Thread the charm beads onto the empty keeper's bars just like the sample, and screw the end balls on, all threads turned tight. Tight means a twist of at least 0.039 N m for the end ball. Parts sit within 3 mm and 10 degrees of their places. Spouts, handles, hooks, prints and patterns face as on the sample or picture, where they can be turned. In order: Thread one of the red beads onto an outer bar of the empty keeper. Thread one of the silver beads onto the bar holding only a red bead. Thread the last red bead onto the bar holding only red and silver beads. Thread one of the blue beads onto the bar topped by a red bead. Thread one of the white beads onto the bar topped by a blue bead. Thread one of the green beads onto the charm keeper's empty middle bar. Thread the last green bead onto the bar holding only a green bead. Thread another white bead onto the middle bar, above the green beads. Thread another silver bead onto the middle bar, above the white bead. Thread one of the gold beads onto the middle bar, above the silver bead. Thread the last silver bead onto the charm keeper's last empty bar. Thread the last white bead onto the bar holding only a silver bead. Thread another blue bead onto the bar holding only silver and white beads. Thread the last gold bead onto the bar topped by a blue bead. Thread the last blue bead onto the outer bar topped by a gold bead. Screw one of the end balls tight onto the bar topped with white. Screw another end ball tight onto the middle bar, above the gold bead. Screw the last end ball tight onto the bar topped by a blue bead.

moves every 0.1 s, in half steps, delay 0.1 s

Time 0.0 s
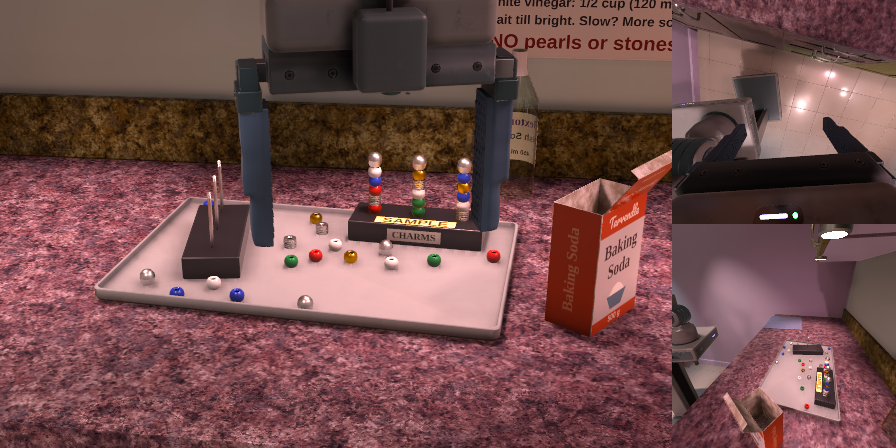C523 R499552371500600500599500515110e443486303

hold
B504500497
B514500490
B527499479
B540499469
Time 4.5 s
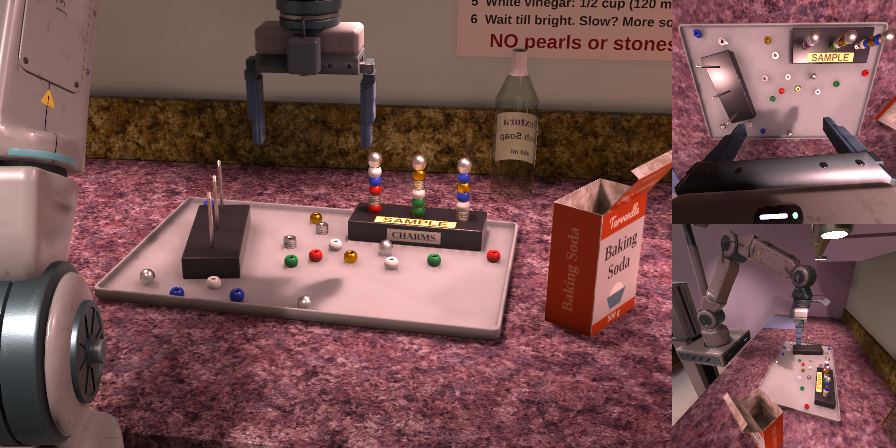C523 R486585509500600500599500485110e445498436

hold
hold
R502510503500500500495
R501522506500502500460
R501546513500508500460
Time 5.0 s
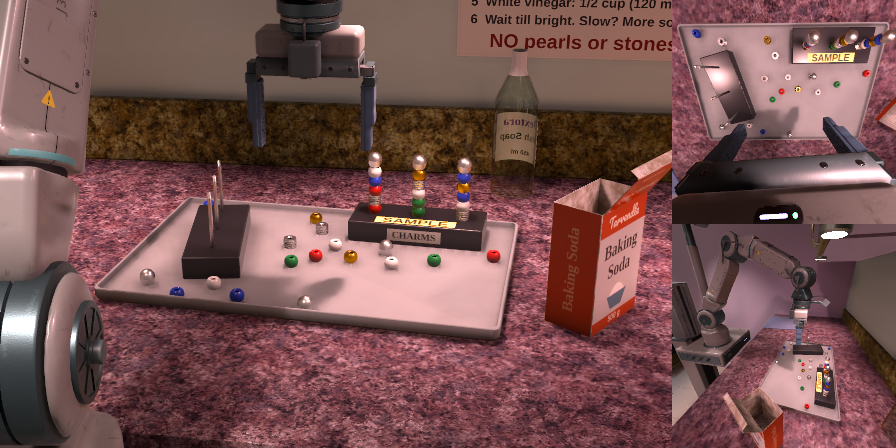C523 R486586509500600500599500485095e445498436

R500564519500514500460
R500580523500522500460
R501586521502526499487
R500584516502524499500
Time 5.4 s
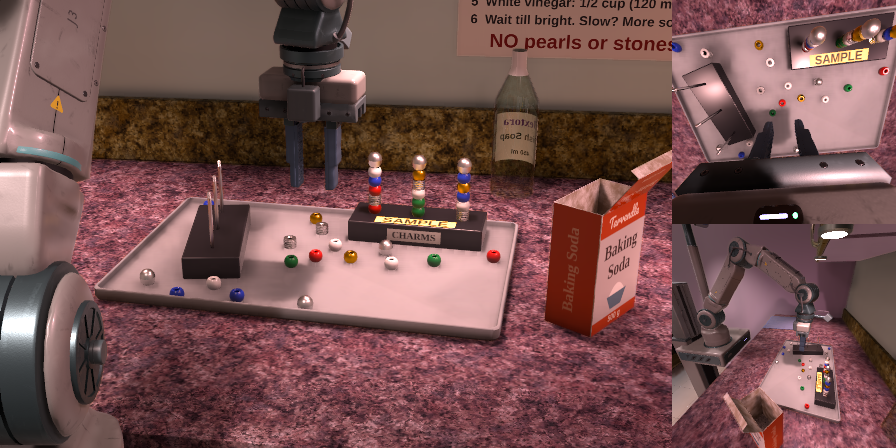C523 R486601513500600500596500472028e445503444

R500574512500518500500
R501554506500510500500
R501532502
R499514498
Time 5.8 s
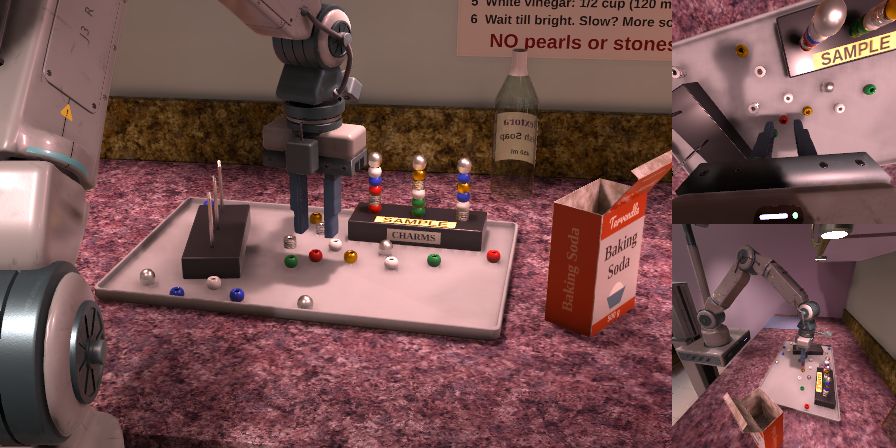C523 R487615515500600500592500461028e446510451

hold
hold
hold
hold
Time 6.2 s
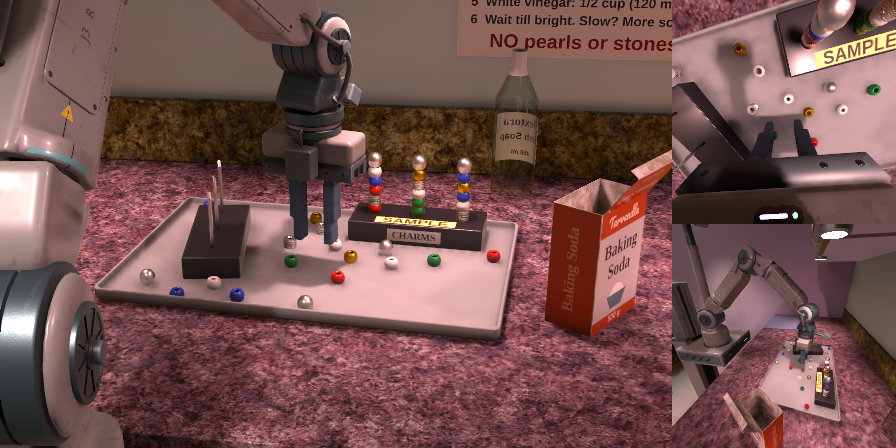C523 R486616515500600500592500461028e446511452

R506496487
R512492469500502500500
R523490444500504500500
R528492430500506500500
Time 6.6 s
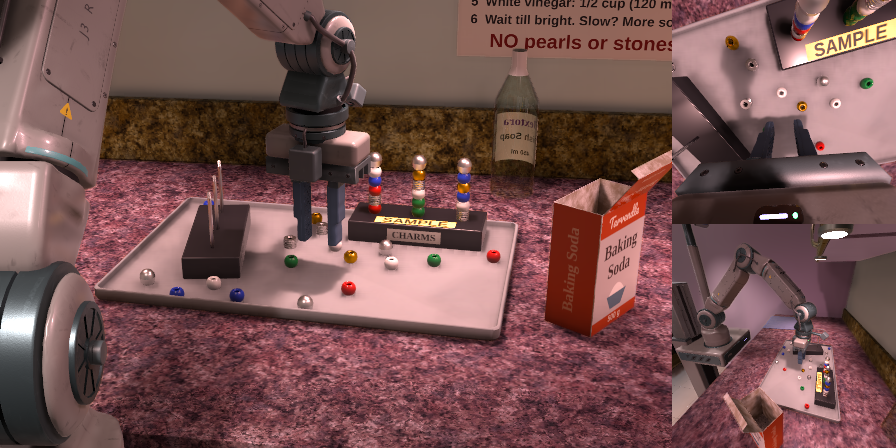C523 R488615511500600500592500461028e447509450

R526498442
R515506463500502500500
R507508484
hold
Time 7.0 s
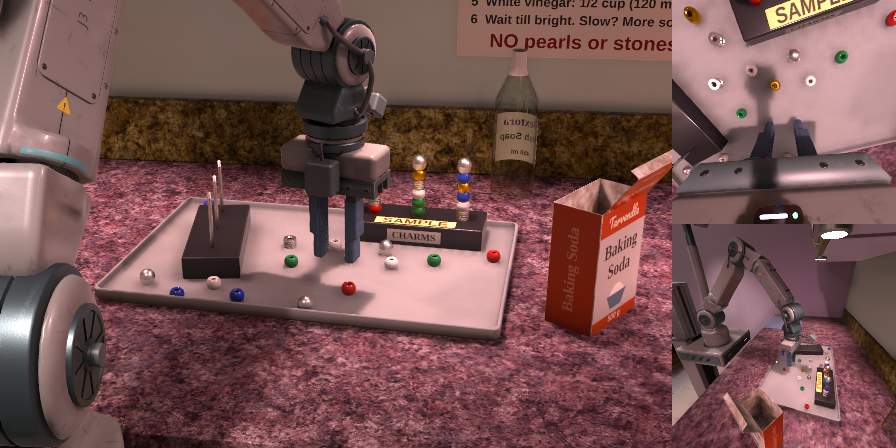C523 R493615500500600500591500458028e449504444

R500500500
hold
R501500497
R505496485
R512494474
R514498468
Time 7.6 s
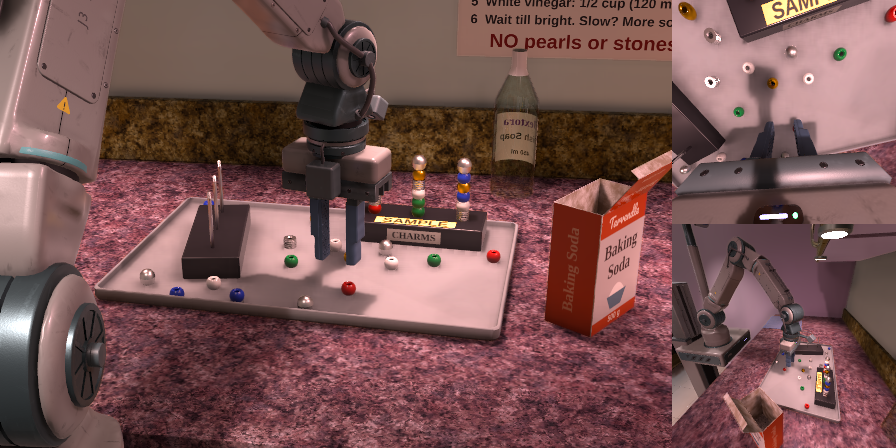C523 R493615498500600500591500458028e449503443

R513506471
R509506483
hold
hold
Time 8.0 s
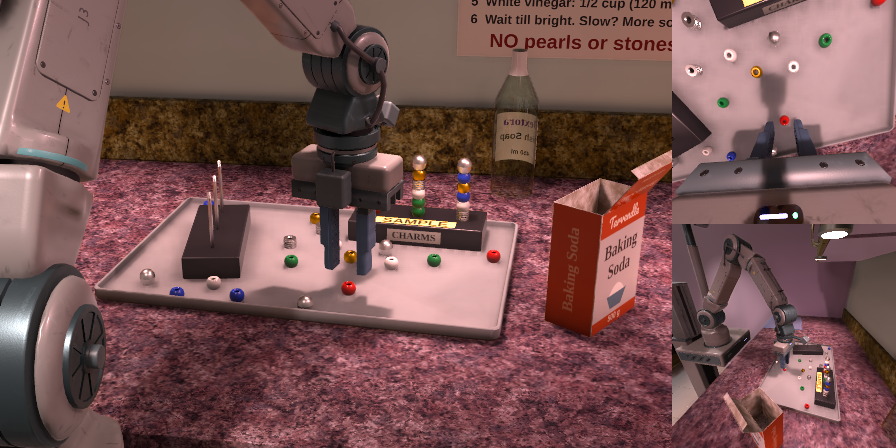C523 R496616493500600500591500458028e451502441

hold
R500514500
R500528500e500512519
R498530501
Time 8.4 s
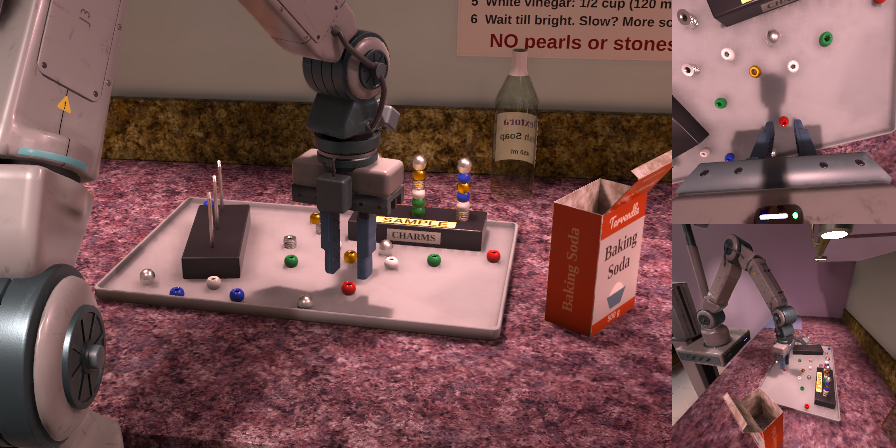C523 R496618493500600500591500458028e451502442

R497524499
R499516498
R502508499
hold
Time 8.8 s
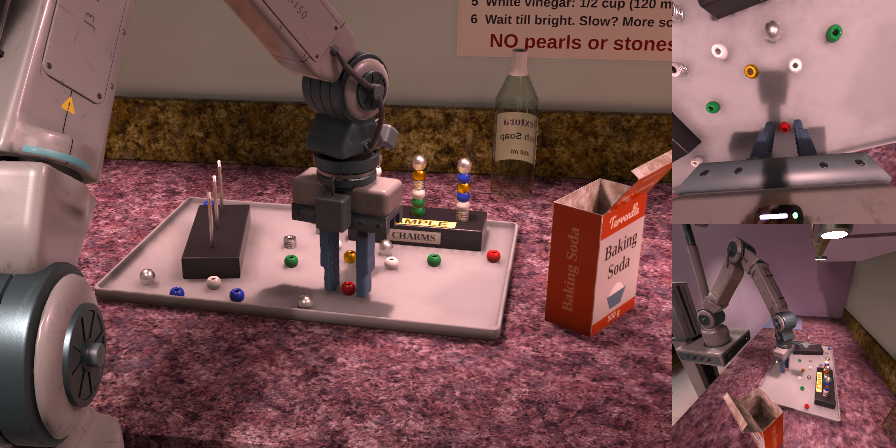C523 R496622493500600500591500458028e451504445

R500502500
R500500500500500500484
R500500500
hold
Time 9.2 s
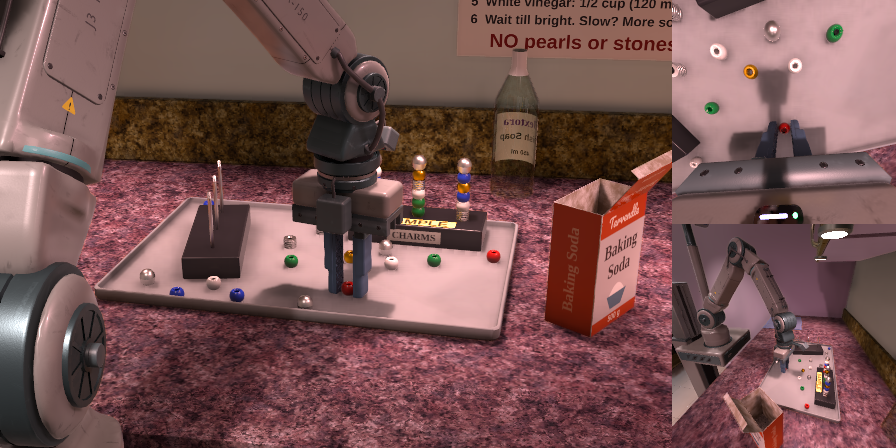C523 R496623493500600500591500458016e451505445

hold
R500498500
R500486500500500500496
R497472502
R484454516
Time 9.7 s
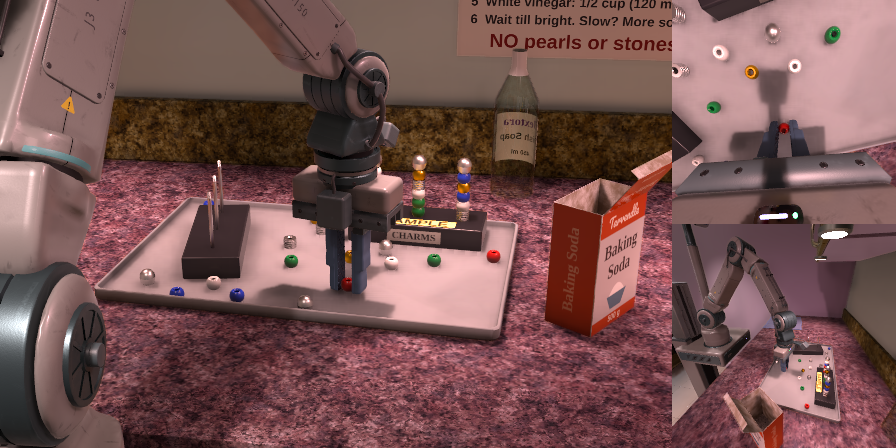C523 R496621493500600500591500458016e451504444

R471440534
R455440550
R446446561
R441452568
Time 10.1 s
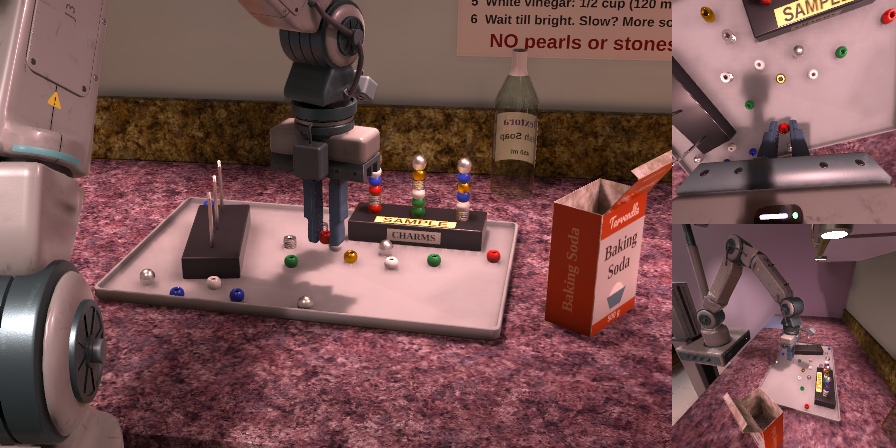C523 R488609501500600500591500458016e446501441

R437456570
R437462570
R436464571
R435468574
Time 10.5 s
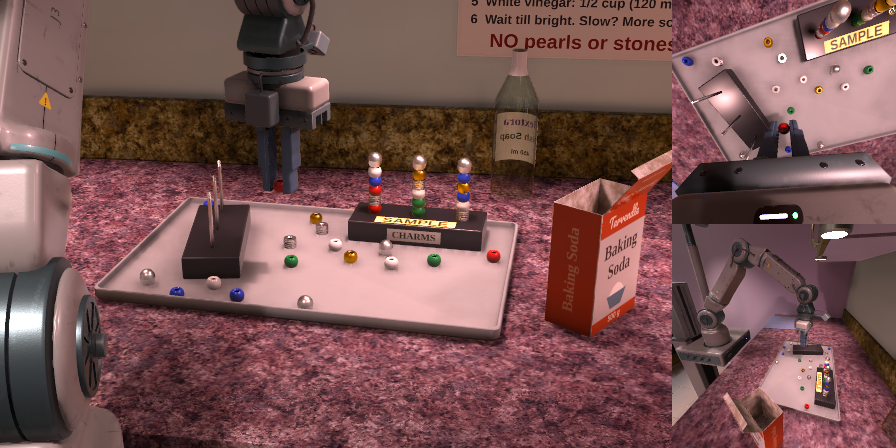C523 R475599516500600500591500458016e440503444

R437470573
R439474569
R445480563
R458490546
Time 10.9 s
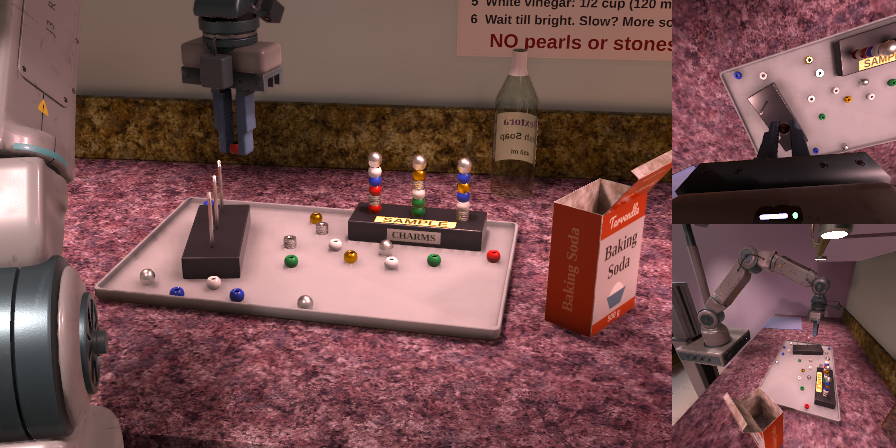C523 R461593532500600500591500458016e435509450

R474500530
R489502513
hold
hold
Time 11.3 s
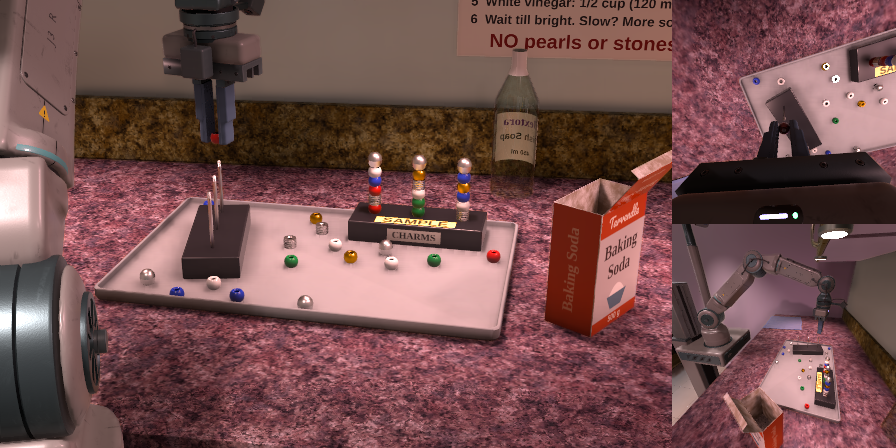C523 R456593537500600500591500458016e433513455

hold
hold
R500512500e493506504
R500524500
R500526500
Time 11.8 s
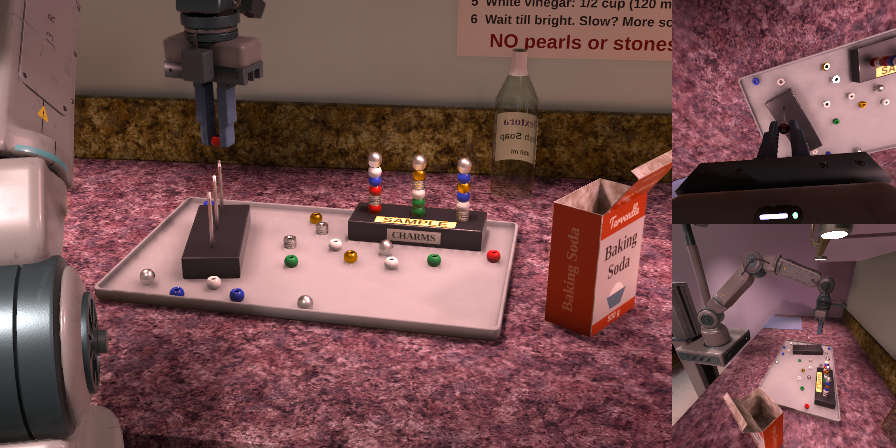C523 R456594537500600500591500458016e433513455

R500522500
R500518500
R500518500
R499528498
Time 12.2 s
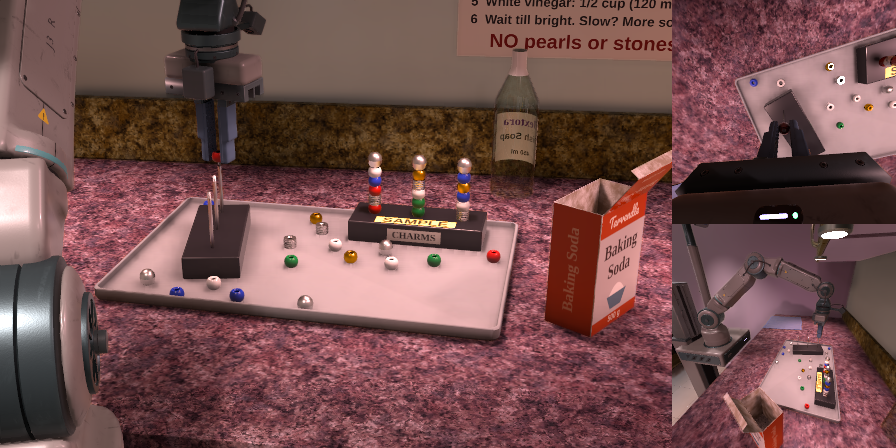C523 R456599537500600500591500458016e432515456

R500542500
R500548500
R500546500
R500544500
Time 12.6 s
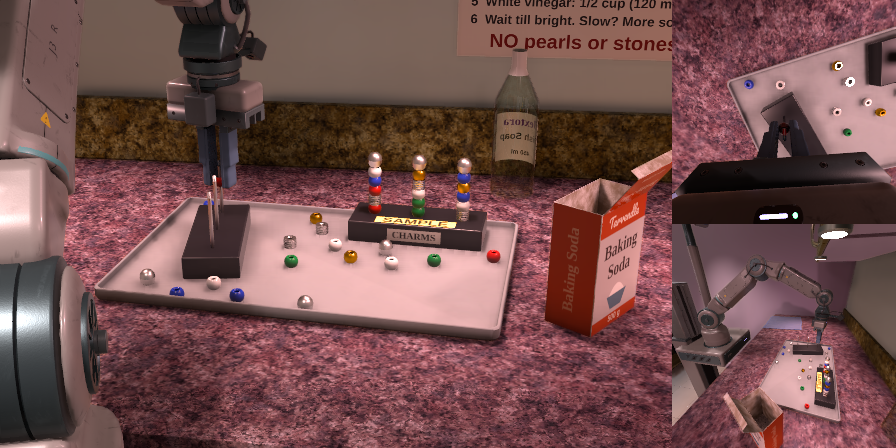C523 R456608537500600500591500458016e432517458

R500544500
R500530500
R500514500500500500513
hold
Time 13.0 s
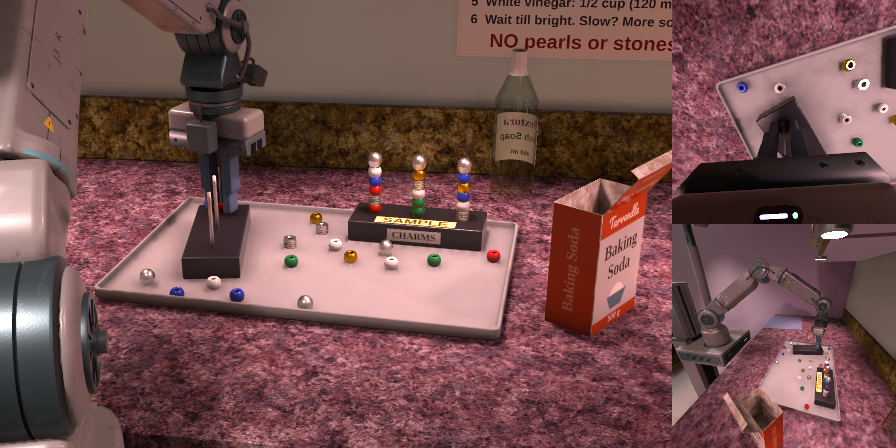C523 R456616537500600500591500458016e432520460

hold
hold
R502496499
R500486500
